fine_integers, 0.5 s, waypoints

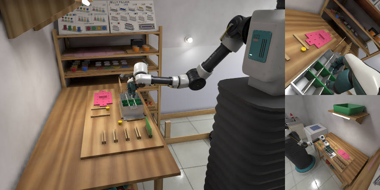R 456 -530 138, -1 -6 -100, 16 -98 6, 24, tips 15 27 124, 24 66 125, 6 67 125, -10 40 65, -22 39 59. Base. Camera 674 605 630, -22 -89 -39, -97 25 -2
45562,-52967,13846,30683,2517,-170,2422,1499,2714,12446,2354,6617,12548,609,6657,12546,-972,4018,6462,-2153,3904,5903,0,0,0

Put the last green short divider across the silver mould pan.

44073,-41554,13507,28906,11389,-61,2449,1529,2650,12466,2350,6610,12549,610,6707,12571,-974,4026,6540,-2117,3899,5925,6,-8,-1
